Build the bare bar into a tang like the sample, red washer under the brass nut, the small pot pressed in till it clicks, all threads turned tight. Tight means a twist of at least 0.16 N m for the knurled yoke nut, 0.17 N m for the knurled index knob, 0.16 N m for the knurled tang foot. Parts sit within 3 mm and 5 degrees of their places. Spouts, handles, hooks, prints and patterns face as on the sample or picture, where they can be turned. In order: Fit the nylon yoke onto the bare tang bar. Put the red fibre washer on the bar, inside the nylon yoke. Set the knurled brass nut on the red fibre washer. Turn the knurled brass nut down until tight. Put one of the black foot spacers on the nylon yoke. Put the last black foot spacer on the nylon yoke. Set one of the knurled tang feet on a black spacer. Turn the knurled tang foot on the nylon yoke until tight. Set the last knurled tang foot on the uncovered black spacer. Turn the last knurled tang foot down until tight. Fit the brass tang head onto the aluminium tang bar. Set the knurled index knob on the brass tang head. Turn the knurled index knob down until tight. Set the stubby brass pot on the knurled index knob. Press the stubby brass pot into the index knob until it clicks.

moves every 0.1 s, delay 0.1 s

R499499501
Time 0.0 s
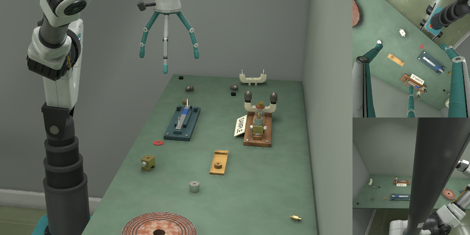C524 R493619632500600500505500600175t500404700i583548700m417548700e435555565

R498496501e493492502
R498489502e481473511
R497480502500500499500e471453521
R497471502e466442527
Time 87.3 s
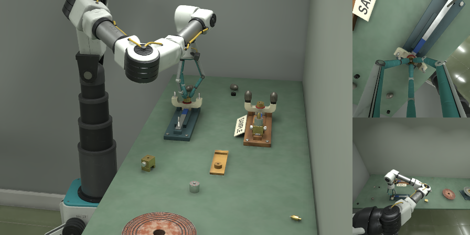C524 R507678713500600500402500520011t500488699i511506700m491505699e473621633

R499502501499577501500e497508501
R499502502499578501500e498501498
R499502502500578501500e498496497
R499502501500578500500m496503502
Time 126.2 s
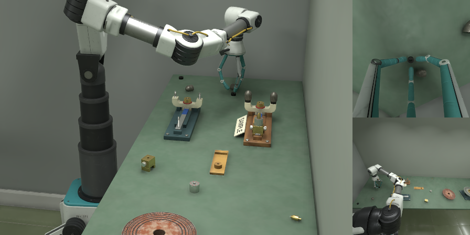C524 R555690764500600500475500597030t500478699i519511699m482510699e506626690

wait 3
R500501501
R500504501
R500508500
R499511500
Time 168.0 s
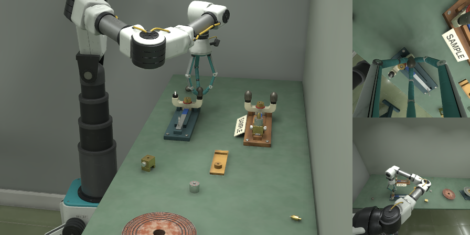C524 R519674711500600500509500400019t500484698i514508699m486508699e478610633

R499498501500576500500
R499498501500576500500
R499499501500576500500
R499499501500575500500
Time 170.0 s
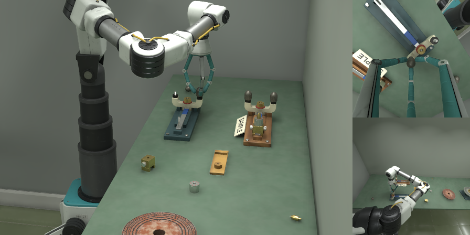C524 R519674711500600500477500597026t500480699i516509699m483510698e477617635

R499498501500425500500t500499501i502501500m498501501
R499499501500424500500t500498501i502501500m498501501
R499499501500424500500
R499499501500424499500
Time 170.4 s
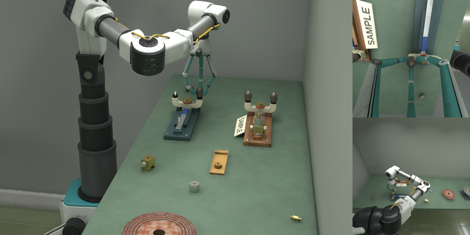C524 R519674711499600500408499540030t500478700i519511699m481511699e477615634

R499498501500424499500
R499499501500424499500e498491496
R499499501500424500500
R499499501500424500500
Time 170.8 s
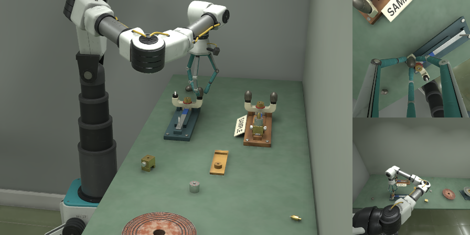C524 R519674711500600500405500469031t500478700i519511699m481511699e477614634

R499499501500424500500
R499499501500424500500
R499498501500424499500
R499499501500424499500
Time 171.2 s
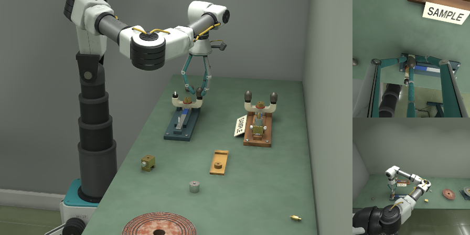C524 R519674711500600500459500409031t500478700i519511699m481511699e478611633

R499499501500424500500
R499499502500424500500
R499499502500424500500e499493498
R499499502500424500500
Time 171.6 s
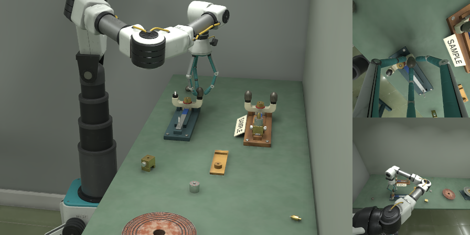C524 R519674711500600500540500409031t500478700i519511699m481511699e478610633

R499499501500424500500
R499498501500424500500
R499499501500424500500
R499499501500424500500
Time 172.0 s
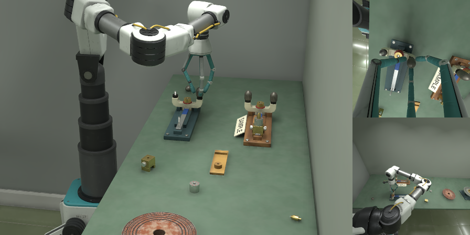C524 R519674711500600500595500469031t500478700i519511699m481511699e478608633

R499499501500424500500t500505500i496498500m504498500
R500498501500424500500
R499499501500437500500t500505500i496498500m504498500e498494497
R499499501500459500500t500504499i496498499m504498499
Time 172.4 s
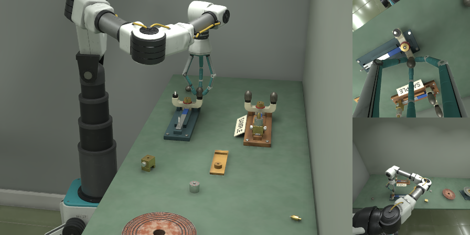C524 R519674711500600500587500549023t500482700i515509699m484509700e478607633

Rt500509497i489494496m512494496
Rt500514495i483489493m520489492
hold
Rt500508497i490494496m513493495
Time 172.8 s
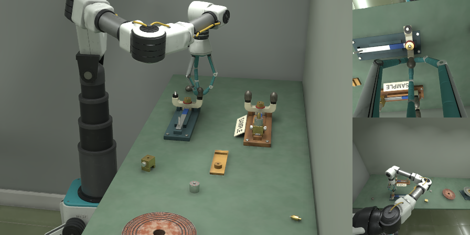C524 R519674711500600500572500570019t500484699i513507699m485508699e478606632

R499498501500504499500i490496497m512493496
R499498501500523499500
R499498501500545500500t500510497i488495496m514492495
R499499501500563500500i487495495
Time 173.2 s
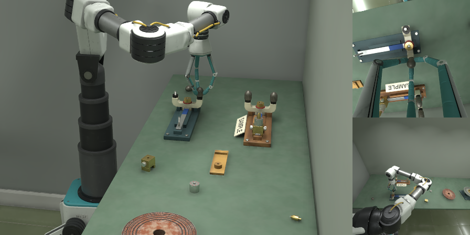C524 R519674711500600500579500561020t500484699i514507699m486509699e478606632

R500499501500572500500i486495495m513491495
R500499501500575500500
R499499501500576500500
R499499501500576500500
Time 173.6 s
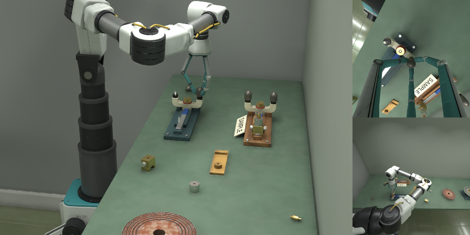C524 R519674711500600500599500488019t500484699i514507699m486509699e478608632

R499499501500576500500i486496495m513490494e498502499
R499499501500576500500t500510497i485496495m514490494
R499499501500576500500i486496495m513490495
R499499501500576500500
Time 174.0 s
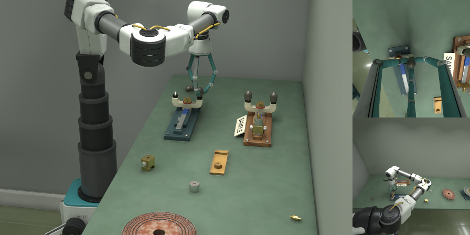C524 R519674711500600500558500419019t500484699i514507699m486509699e478609633

R499499501500576500500i485496495m514490494
R498499501500576500500i486496495
R498499501500576500500t500511497i484495495m516489494
R498499501500576500500t500510497i485496495m515490494
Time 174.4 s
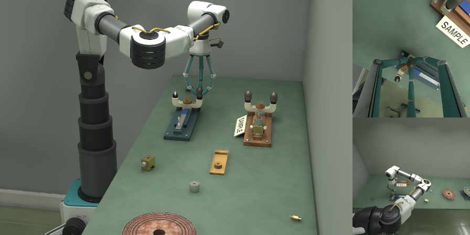C524 R519674711500600500479500402019t500484699i514508699m485508699e478611633

R499499501500576500500i486496495m513491494
R499499501500576500500i485496495m514490494e498503499
R499499501500576500500t500512496i483495494m517489493
R499499502500576500500t500509497i486496495m514490494
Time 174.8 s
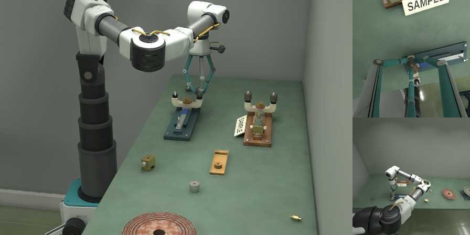C524 R519674710500600500409500459019t500484699i513508699m485509699e477613633

R499499502500576500500
R499499502500576500500
R499499502500576500500t500511497i484495495m516489494
R499499502500576500500t500512496i481494493m518488492
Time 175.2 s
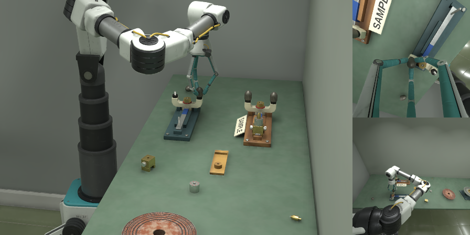C524 R519674710500600500405500531019t500484699i514508699m485509699e477614634

R499499502500576500500t500514495i479493492m520487491
R499499502500576500500
R500499502500576500500t500510497i484495495m515490494e496505498
R500498502500576500500t500503499i495498498m505497498
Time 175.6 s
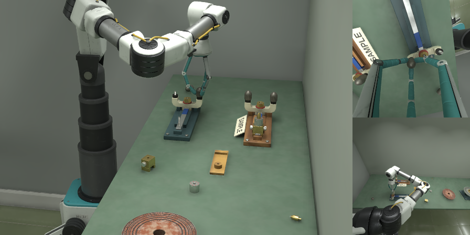C524 R519674710500600500459500591019t500485698i513508698m485508699e477617634

R500498502500568500500t500499500i501500500m499500500
R500498502500530500500t500499500i501501500m499501500
R499499501500485500500t500498500i501502500m498501500
R499499501500449500500t500498500i501502500m498501500
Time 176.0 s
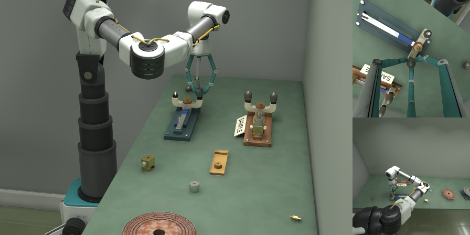C524 R519674711500600500517500598023t500482699i516508699m484510699e477618635

R499499501500432500500t500498500i501502500
R499499501500426500500
R499499501500425499500t500498500i502501500m499500500
R499499501500424499500
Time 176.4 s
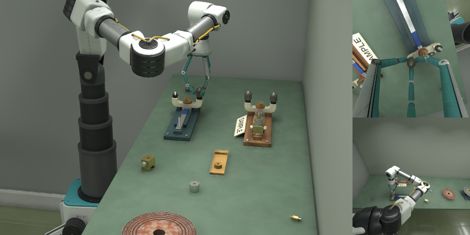C524 R519674711499600500449499586027t500480699i517510699m482510699e477617635

R499498501500424499500m499501500
R499499501500424500500t500499501i501501501
R499499501499424500500e499490496
R499499501500424500500m499500500
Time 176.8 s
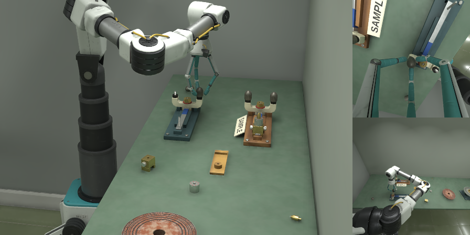C524 R519674711500600500400500510031t500478700i519511700m481511699e477614634

R499499501500424500500
R499498501500424500500
R499499501500424500500
R499499501500424500500
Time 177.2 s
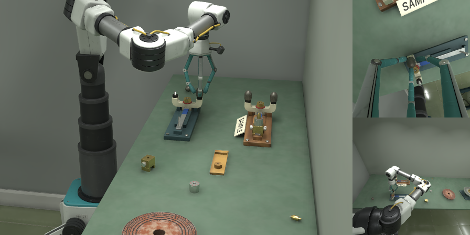C524 R519674711500600500426500433032t500478700i519511700m481511699e478612634

R499499501500424500500
R499499501500424499500
R499499501500424499500
R499499502500424500500
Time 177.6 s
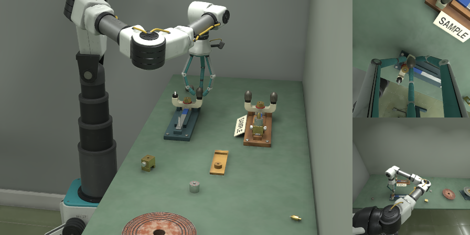C524 R519674710500600500490500401032t500478700i519511700m481511699e478611633

R499498501500424500500
R499498501500424500500e498492497
R499499501500424500500
R499499501500424500500
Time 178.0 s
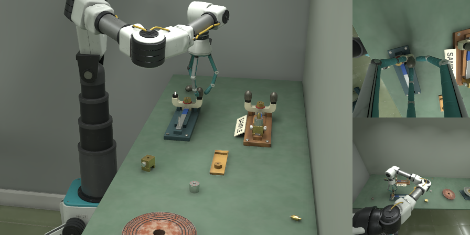C524 R519674710500600500574500433032t500478700i519511700m481511699e478609633

R499499502500424500500
R500499501500424500500
R499498501500424500500t500504500i497498500m502499501
R499499501500424500500t500506500i495497500m504498501
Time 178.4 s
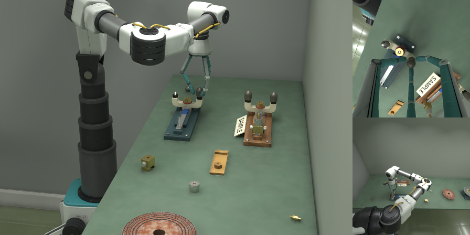C524 R519674711500600500600500500032t500478700i519511700m481511699e478608632

R499499501500428500500m504498500
R499499501500447500500t500503499i497498499m503498499
Rt500508497i491493496m509494496
Rt500510496i488491495m512493495
